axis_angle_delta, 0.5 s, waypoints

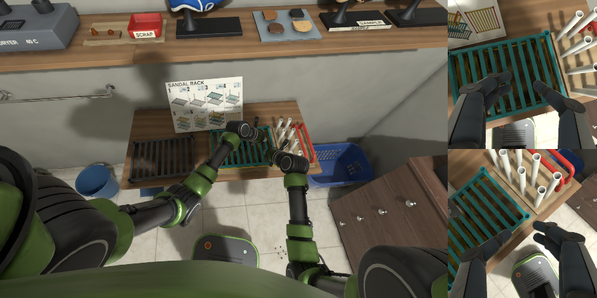R 528 -172 182, 43 -19 -88, -42 -91 -1, 35, tips 0 -27 146, 12 25 147, -12 25 147. L 622 -62 182, 47 -4 -88, -9 -100 0, 35, tips 0 27 145, 12 -26 147, -12 -26 147. Base. Camera 86 6 985, 49 7 -87, 15 -99 0

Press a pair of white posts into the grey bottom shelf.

right position: 0.8 0.2 -0.4; rotation: -0.29 0.96 -0.02 0.4; gripper: 3.5; thumb: 0.0 0.0 0.0; index: 0.0 0.0 0.0; middle: 0.0 0.0 0.0
left position: 0.8 0.3 -0.5; rotation: -0.29 0.96 0.06 0.6; gripper: 3.6; thumb: 0.0 0.0 0.0; index: 0.0 0.0 0.0; middle: 0.0 0.0 0.0
base: 10.2 1.9 -12.6
